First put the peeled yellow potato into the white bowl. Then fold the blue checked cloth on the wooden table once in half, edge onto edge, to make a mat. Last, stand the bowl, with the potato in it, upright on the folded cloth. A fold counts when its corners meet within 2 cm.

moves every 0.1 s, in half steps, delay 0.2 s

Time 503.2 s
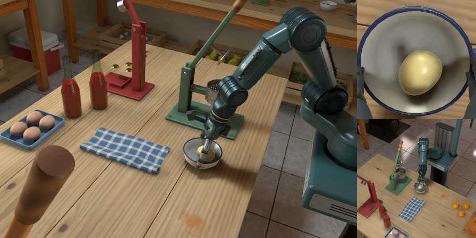C535 R528671449476597504519500598106t500434621i510561623m490561623e578572453

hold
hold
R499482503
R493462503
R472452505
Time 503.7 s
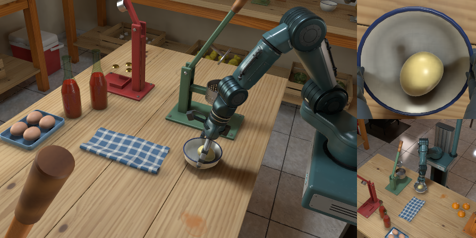C535 R527670450476597504519500598106t500434621i510560623m490561623e579572453

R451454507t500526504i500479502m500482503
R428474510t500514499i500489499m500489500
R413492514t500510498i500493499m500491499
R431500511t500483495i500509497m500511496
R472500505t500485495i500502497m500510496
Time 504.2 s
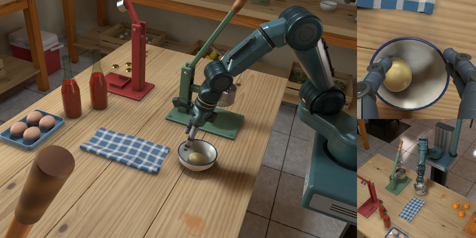C535 R514662452476597504519500598057t500466627i510535626m490539627e576572454

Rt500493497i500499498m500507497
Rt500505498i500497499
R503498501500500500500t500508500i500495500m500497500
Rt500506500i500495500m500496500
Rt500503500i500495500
